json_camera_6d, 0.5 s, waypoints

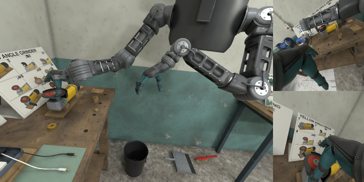R -401 -10 601, -55 72 42, -64 -69 33, 96, tips 15 -17 120, 21 108 123, 4 111 122, -12 112 119. L 60 -6 598, -10 90 43, 95 -4 31, 96, tips 15 12 123, 21 -106 124, 4 -106 125, -13 -107 122. Base. Camera 427, 10 -90 -43
{"right": {"position": [-0.401, -0.010, 0.601], "rotation": [-0.529, 0.091, -0.844, -0.644, -0.690, 0.329], "gripper": 0.096, "thumb": [0.015, -0.017, 0.120], "index": [0.021, 0.108, 0.123], "middle": [0.004, 0.111, 0.122], "ring": [-0.012, 0.112, 0.119]}, "left": {"position": [0.060, -0.006, 0.598], "rotation": [-0.293, -0.436, 0.851, 0.951, -0.040, 0.307], "gripper": 0.096, "thumb": [0.015, 0.012, 0.123], "index": [0.021, -0.106, 0.124], "middle": [0.004, -0.106, 0.125], "ring": [-0.013, -0.107, 0.122]}, "base": [0.000, 0.000, 0.000]}

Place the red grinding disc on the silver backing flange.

{"right": {"position": [-0.399, -0.023, 0.594], "rotation": [-0.529, 0.092, -0.843, -0.644, -0.691, 0.329], "gripper": 0.096, "thumb": [0.015, -0.017, 0.120], "index": [0.021, 0.112, 0.121], "middle": [0.004, 0.111, 0.122], "ring": [-0.012, 0.112, 0.119]}, "left": {"position": [0.060, -0.006, 0.598], "rotation": [-0.293, -0.435, 0.851, 0.951, -0.040, 0.307], "gripper": 0.096, "thumb": [0.015, 0.012, 0.123], "index": [0.021, -0.106, 0.124], "middle": [0.004, -0.106, 0.125], "ring": [-0.013, -0.107, 0.122]}, "base": [0.000, 0.000, 0.000]}
